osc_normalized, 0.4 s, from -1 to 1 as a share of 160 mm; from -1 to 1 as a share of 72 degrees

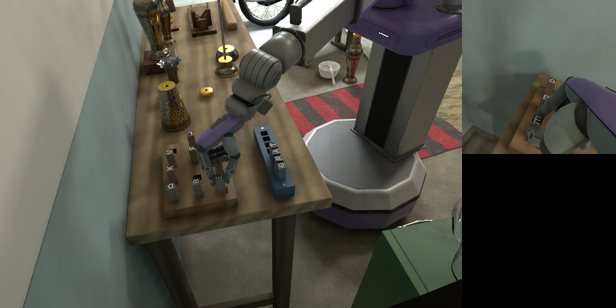R 823 348 66, 12 40 -91, 95 -30 0, 0, tips 16 38 121, 16 63 122, 7 32 78, -8 29 70, -16 30 60. Base. Camera 970 783 564, -27 -67 -69, -89 45 -9

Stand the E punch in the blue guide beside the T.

[-0.001, -0.001, 0.200, 0.000, 0.000, 0.000, 1.00, 0.000, 0.000, 0.000, 0.000, 0.000, 0.000, 0.001, -0.002, -0.023, 0.001, -0.004, -0.021, -0.001, 0.002, -0.007, 0.000, 0.000, 0.000]
